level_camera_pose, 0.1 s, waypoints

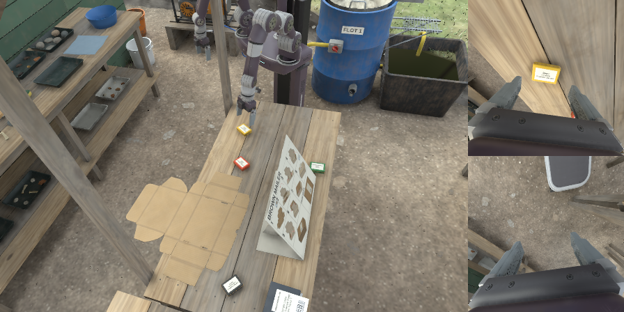R -278 1123 1774, -3 100 -2, 61 0 -79, 94. L -38 1197 1270, -13 99 -11, 61 0 -80, 94. Base. Camera 1288, -6 76 65, 100 8 0
R431781694497600498561500421094 L491799568487599489561500420094 B500500500

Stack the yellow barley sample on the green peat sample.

R430781693 L488814566487599489561500420094
